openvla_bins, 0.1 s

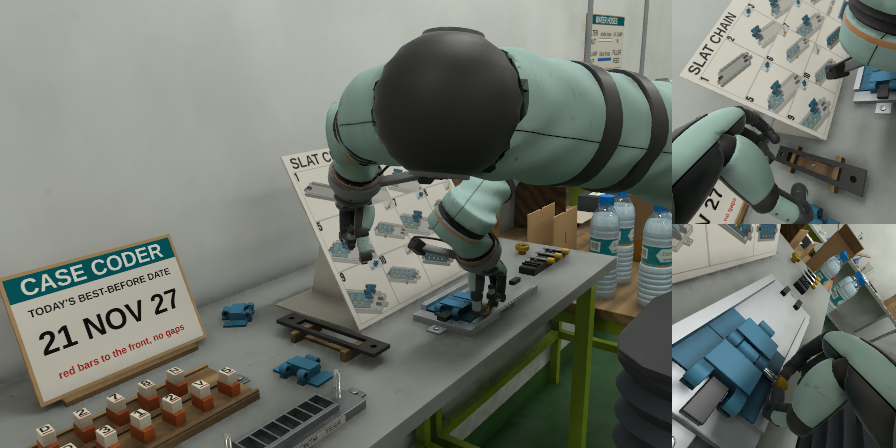R 238 141 935, 5 97 25, 69 -22 69, 3, tips 15 26 90, 16 46 92, 5 38 53. L 29 44 796, 5 97 25, 23 24 -94, 33, tips 12 -8 92, 12 -71 92, 5 -37 62. Base. Camera 395, -5 -97 -25

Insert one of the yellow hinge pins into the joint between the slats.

128 128 128 128 128 128 0 128 126 129 128 130 129 128 128 128 128 128 128 128 128 128 106 128 128 128 128 128 128 128 128 128 128 128 128
